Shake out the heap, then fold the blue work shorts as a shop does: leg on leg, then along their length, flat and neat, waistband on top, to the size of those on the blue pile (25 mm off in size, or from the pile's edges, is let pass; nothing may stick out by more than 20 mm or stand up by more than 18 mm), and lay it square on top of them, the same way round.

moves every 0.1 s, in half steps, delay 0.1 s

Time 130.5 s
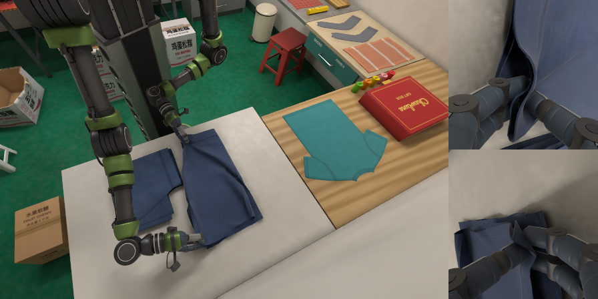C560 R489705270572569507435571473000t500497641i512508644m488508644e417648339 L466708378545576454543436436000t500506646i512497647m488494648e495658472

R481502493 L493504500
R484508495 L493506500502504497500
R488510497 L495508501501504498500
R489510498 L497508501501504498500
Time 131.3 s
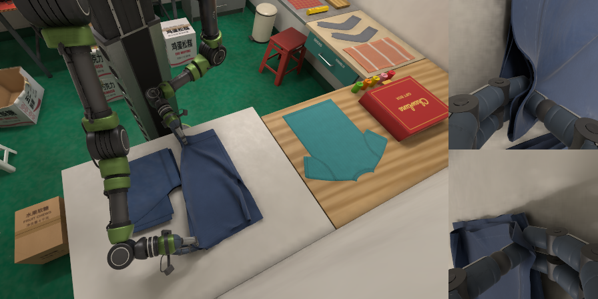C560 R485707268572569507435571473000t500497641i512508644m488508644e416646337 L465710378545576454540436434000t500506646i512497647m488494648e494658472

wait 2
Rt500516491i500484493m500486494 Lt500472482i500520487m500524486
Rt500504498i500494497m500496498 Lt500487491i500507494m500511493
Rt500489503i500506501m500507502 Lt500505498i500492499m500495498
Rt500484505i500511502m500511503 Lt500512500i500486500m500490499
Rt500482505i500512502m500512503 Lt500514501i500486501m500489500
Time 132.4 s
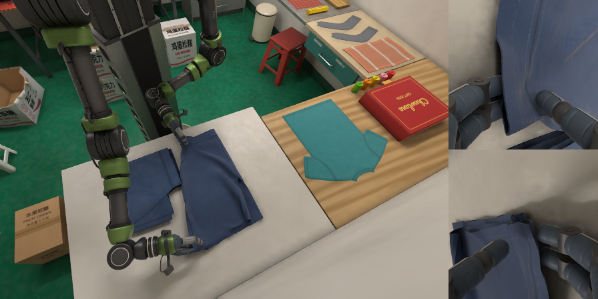C560 R485707268572569507435571473024t500479646i512519647m488520647e416646336 L465710378546576454539436434019t500519645i512482647m488483646e494658472

R495498501 L496500507t500499500
R489498498 L493500512502500501500
R484498495 L490500517503500502500
R481498493 L488498520505500503500
R477498491 L487498525507500504500
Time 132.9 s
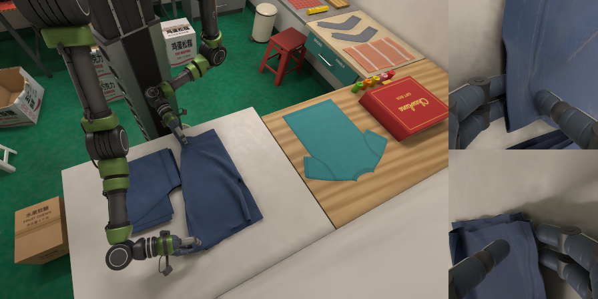C560 R484707267572569507435571473022t500480646i512519647m488519647e416646335 L464710379545577455540437433019t500518645i512482647m488482647e495658472

R475496492 L484498526510500503500m500500501
R473492491499500502500 L485498528510500503500m500502500
R472484492495500504500 L483496527511500505500
R472474492493502508500 L486494527513500506500
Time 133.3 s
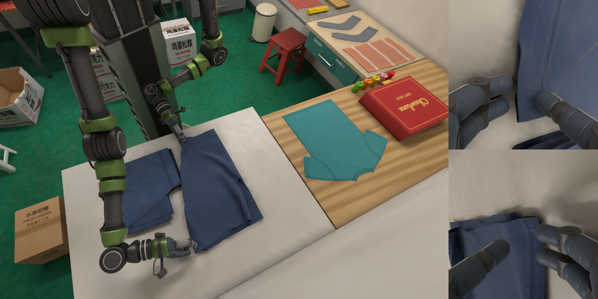C560 R479707265572569507435571473022t500480646i512519647m488519647e414645335 L461710383543580458541442430019t500518645i512482647m488482647e496658472

R475466499489504510500t500499500i500501500m500502500 L487492525513500506500
R481458505487504513500 L490490524514500508500
R491448515484504514500t500495500i500505500m500506500 L495480523511500509500
R502438527482504517500 L502466515510500511500
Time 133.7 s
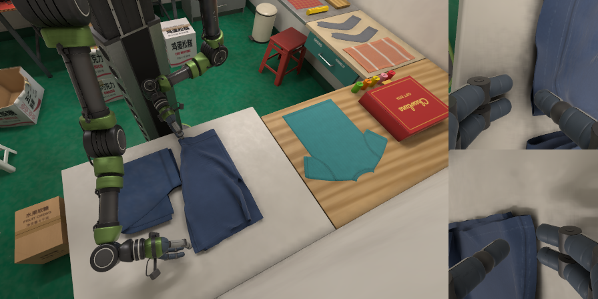C560 R475701265568574502430565470024t500479646i512520647m488520647e412650342 L459709387540585465543449426019t500518645i512482647m488483647e497658472

R511430540480504518500t500493500i500507500m500506500 L510454511509500512500
R515426544478504517500t500494500i500506500m500506500 L514448508508500514500
R516424547478504517500t500494500i500506500m500506500 L520444510507500516500t500501500i500499500m500499500
R517424545478504517500t500494500i500507500m500507500 L529444510507500516500
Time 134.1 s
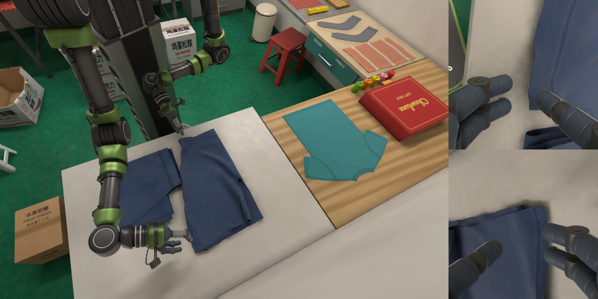C560 R476690270560580491423553465039t500471646i512527647m488527647e412655355 L460701389533589469547456423019t500518645i512482647m488483647e500657476

R517426545480504518500t500494500i500506500 L539446512507498516500t500504500i500496500m500496500
R517426545480504518500t500493500i500507500m500507500 L556448515508498517500
R517426545477504519500t500494500i500506500 L567450517509498520500t500506500i500494500m500494500
R517426545477504519500t500492500i500508500m500508500 L573450519509498520500i500496500
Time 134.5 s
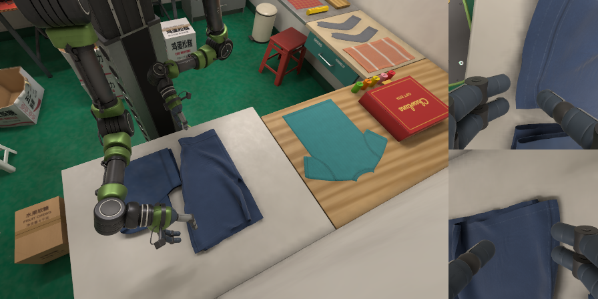C560 R479678277550584479417540461053t500464646i512534647m488534647e412657364 L467693391524593474551465422025t500522645i512479647m488479647e503655484

R518428548478502517500 L570452519509498520500t500505500i500495500m500494500
R515430552482502515500t500492500i500508500m500509500 L566454519508498517500
R517434557484502514500m500506499 L556460515508498514500t500504500i500496500m500496500
R516438562486500512500t500492499i500508499m500508499 L545468511504498512500t500502500
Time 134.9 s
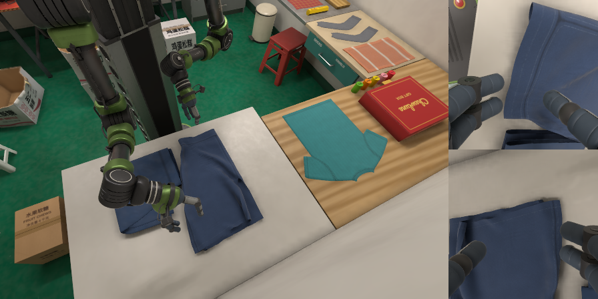C560 R482667285541585468413526458069t500456646i512542647m488542647e412658369 L479685394513597479556475421036t500527646i512474647m488474647e500652495

R518440567487500511500t500493500i500507500m500507500 L528478508
R517442569488498509500t500492500i500509500m500508500 L516488505
R517442569488500509500t500494500i500507500m500507500 L505494503
R517442569488498509500t500493500i500508500m500508500 L501498503500500500500
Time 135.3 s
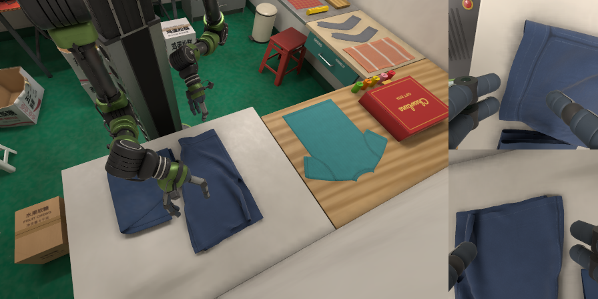C560 R484656295536585461412517457086t500448646i512551647m488551647e412659373 L483681396509598481557479421040t500529646i512472647m488472647e498651499

R517444569488500509500t500493500i500507500m500508500
R518442570488498509500t500492500i500508500m500508500
R517442569489500510500t500493500i500507500m500507500
R517442569489500510500t500493500i500507500m500507500
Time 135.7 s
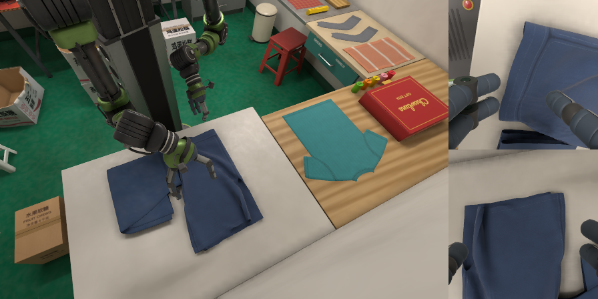C560 R487647307531583455411509455103t500439646i512560647m488560647e414659375 L484681396509598481557479421040t500529646i512472647m488472647e497651499

R516444566489500510500t500492500i500508500m500507500
R516448562488498509500m500506500
R514454553491498506500t500495500i500505500m500505500
R509464543492500505500
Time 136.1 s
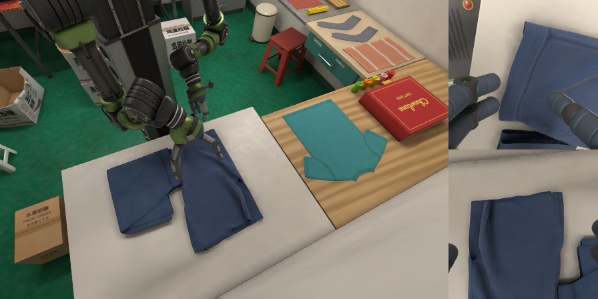C560 R490638317527582449411501455121t500431646i512569647m488568647e418658374 L484681396509598481557479421040t500529646i512472647m488472647e497651499

R506476529
R501486517
hold
hold
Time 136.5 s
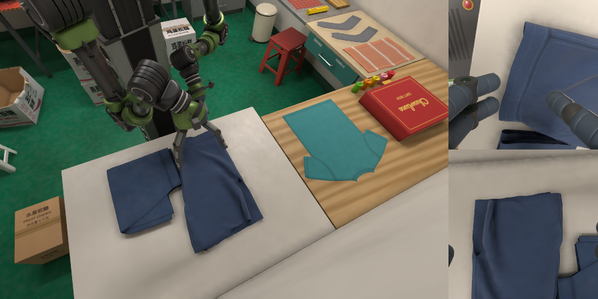C560 R491634322525581447411498455125t500429646i512571647m488571647e420658374 L484681396509598481557479421040t500529646i512472647m488472647e497651499

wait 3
R497500501 L497500501
R497500501499498502500
hold
L498500499
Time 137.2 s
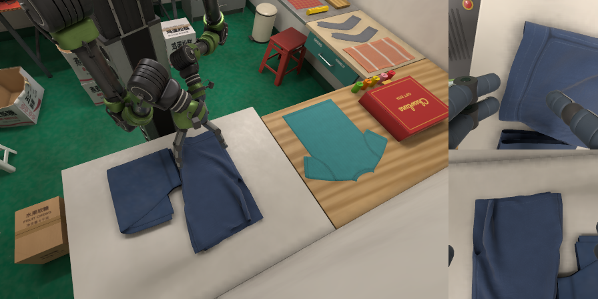C560 R491634322525581447411498454125t500429646i512571647m488571647e420658373 L483681396509598481557479421040t500529646i512472647m488472647e498651499

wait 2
L499500502
R500500500t500501500
R505508496502502501500t500504501i500497501m500497501
R512520491504502500500t500502500i500497500m500497500
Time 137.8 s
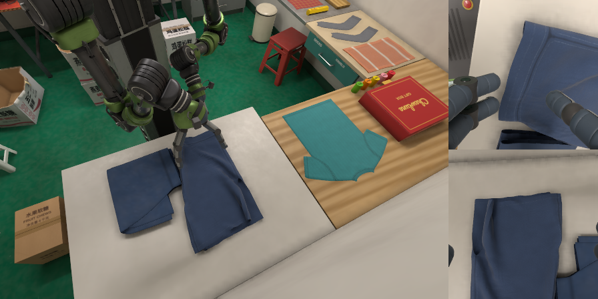C560 R491634322525581447411498454124t500429646i512571647m488571647e420658373 L484681396509598481557479421040t500529646i512472647m488472647e497651499

R523534486506502501500t500504500i500496500m500496500
R530548481508502502500t500503499i500493499m500493499
R541558476511502505500t500503499i500497499m500497499
R545566471513502506500t500507499i500494499m500494499
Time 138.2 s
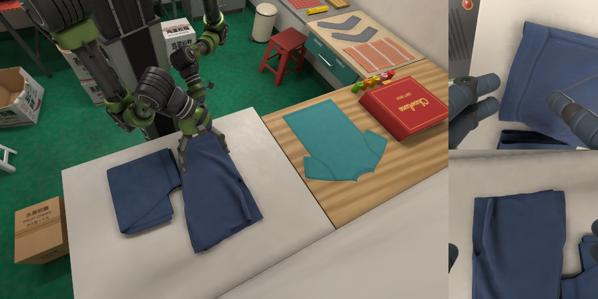C560 R495640319523583450411498455113t500434646i512564647m488564647e421658373 L484681396509598481557479421040t500529646i512472647m488472647e497651499

R549570469513504506500t500505500i500496500m500496500
R549572469513504506500t500508500i500491500m500491500
R549572469513504506500i500495500m500495500
R548572471513502506500t500509500i500492500m500492500
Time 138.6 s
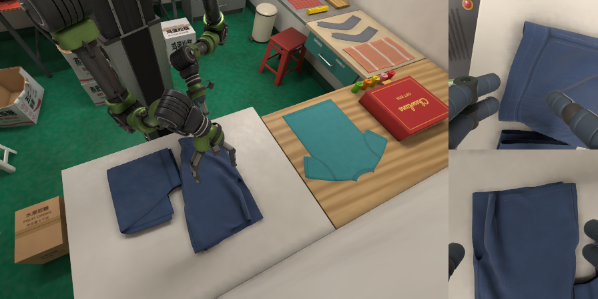C560 R504652314519588456410498457099t500441645i512557647m488557647e424657371 L484681396509598481557479421040t500529646i512472647m488472647e497651499

R548572471513502506500t500504500i500497500m500497500
R549570469513502506500t500513501i500489501m500489501
R549570469513504506500t500505500i500494500m500494500
R549570469513504506500t500508500i500488500m500488500
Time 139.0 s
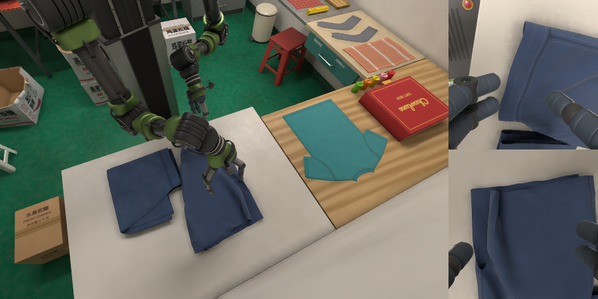C560 R512665309515592463409498458082t500451646i512550647m488550647e429655367 L484681396509598481557479421040t500529646i512472647m488472647e497651499

R549572469513504506500t500502500i500499500m500499500
R548572468513502506500t500511499i500493500m500493500
R545574469512504507500t500503500i500497500m500497500
R540578473514504508500t500507500i500491500m500491500
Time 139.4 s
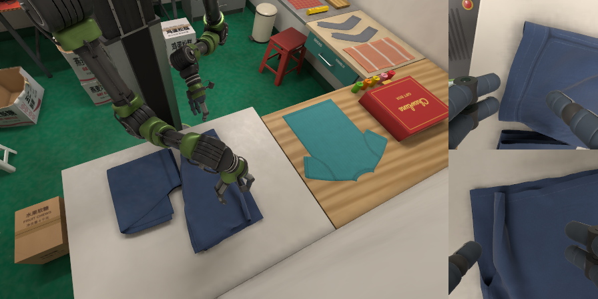C560 R521677304510595470408497460067t500458646i512543647m488543647e435652362 L484681396509598481557479421040t500529646i512472647m488472647e498651499

R537580473513506510500t500505500i500495500m500495500
R534580474513506510500i500492500m500492500
R532574475513506510500t500505500
R530568478512506507500t500505500i500495500m500495500
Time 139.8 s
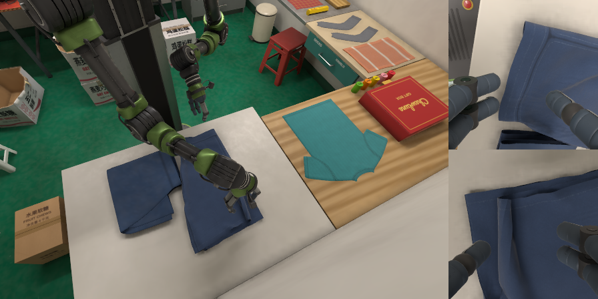C560 R527691299503597477407494463055t500464645i512535647m488535647e442648356 L484681396509598481557479421040t500529646i512472647m488472647e498651499

R525554482510504506500t500505500i500495500m500495500
R517542487507504504500t500505499i500496499m500496499
R509524494505502503500t500512497i500490498m500490498
Rt500503499i500497499m500497499
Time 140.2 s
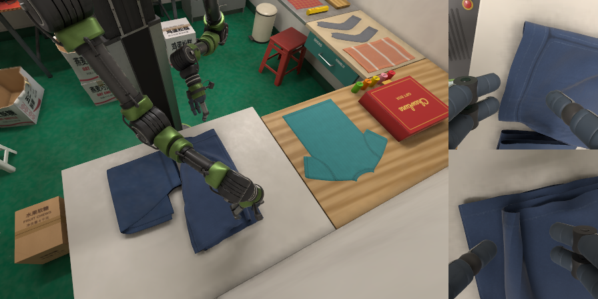C560 R532701296499599483407493465043t500469645i512530646m488530646e447644352 L484681396509598481557479421040t500529646i512472647m488472647e498651499

Rt500499501i500501501m500500501
Rt500495502i500503501m500503501
hold
Ri500501500
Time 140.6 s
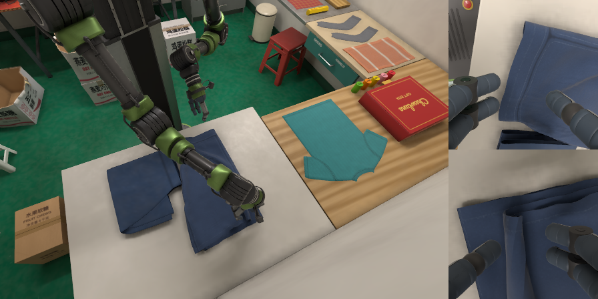C560 R532701296498599484407493465041t500470646i512529647m488528647e448644352 L484681396509598481557479421040t500529646i512472647m488472647e498651499

R500500500
R500504500
R500510500
R499516502
R502520501
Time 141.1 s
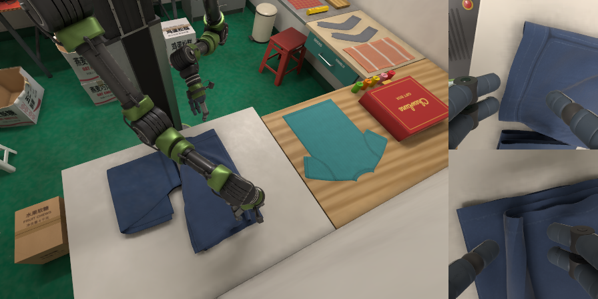C560 R532703296498599484407492465042t500470646i512529647m488529647e448643351 L484681396509598481557479421040t500529646i512472647m488472647e498651499

R501524503
R502526501t500501500i500499500
R499526502
R500522500
